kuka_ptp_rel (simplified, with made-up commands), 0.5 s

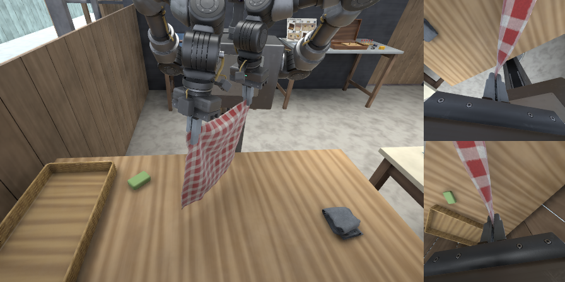R joints 143 5 -132 98 -54 39 -147, 536 -124 358, 14 -10 -98, 59 81 0, 2. L joints 138 5 -96 120 -61 49 -3, 311 38 358, -14 10 -98, -58 -81 0, 2. Torso joints 727. Base. Camera 966 -69 683, -79 -1 -61, -4 100 3

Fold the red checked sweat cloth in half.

R: PTP_REL {A1 -0.08, A2 -0.08, A3 -0.07, A4 -0.17, A5 0.01, A6 0.05, A7 -0.09}
R: GRIP(0.4)
L: PTP_REL {A1 -0.04, A2 0.02, A3 -0.11, A4 -0.07, A5 -0.02, A6 -0.01, A7 -0.16}
L: GRIP(0.5)
